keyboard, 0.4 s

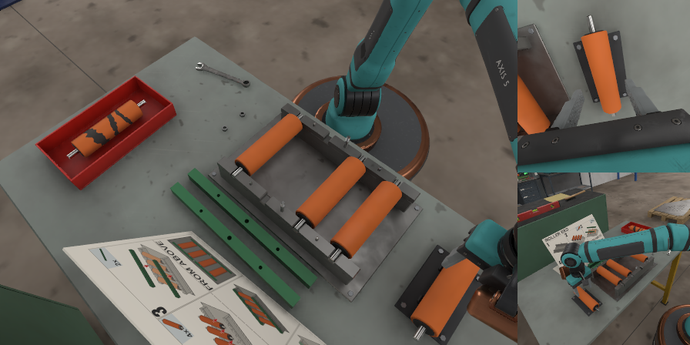R 332 548 121, 0 100 0, 72 0 -69, 66. Camera 650, -2 86 50, 100 2 0

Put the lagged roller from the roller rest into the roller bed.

> d5 f56 w3
